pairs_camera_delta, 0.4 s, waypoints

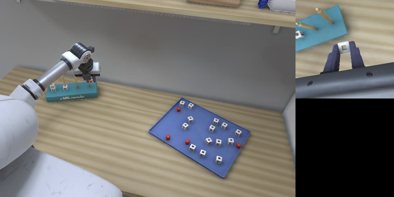R -273 -91 1139, -4 40 92, 100 -3 5, 21. Base. Camera 867, 2 -73 -68

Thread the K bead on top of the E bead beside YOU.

position x=-97 y=-37 z=+13 rotation rx=+0.3 ry=-3.3 rz=-2.5 grip=-21
